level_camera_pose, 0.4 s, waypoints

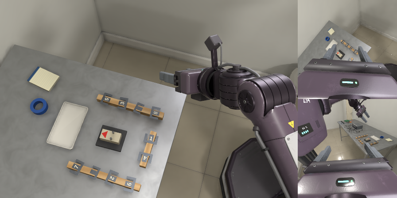R 526 632 633, -61 22 -76, -79 -5 61, 110. L 62 659 387, -49 68 55, 87 37 33, 70. Camera 1043, -1 90 44, 100 1 0
R632658408439522424421495561110 L515665347451568555587537533070

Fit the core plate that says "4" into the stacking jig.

R631658408 L490684372420551533557544570070
